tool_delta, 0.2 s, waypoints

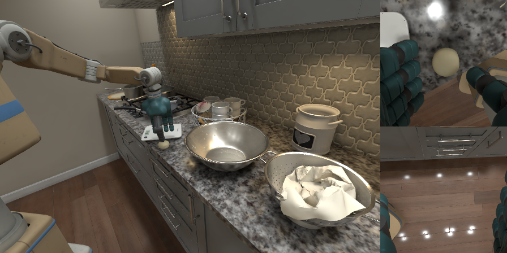R 9 281 -32, 42 89 16, 52 -9 -85, 156, tips 0 -96 181, 43 93 184, 14 93 184, -14 93 184, -43 93 184. L -167 393 770, 4 100 -1, 6 -1 -100, 65, tips 0 47 181, 43 -44 183, 14 -44 183, -14 -44 183, -43 -44 183. Camera 479, -3 44 90, 100 8 0

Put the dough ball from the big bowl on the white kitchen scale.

R500500500500500500500 L499503519500500500501t500501500i500500500m500500500r500500500l500500500
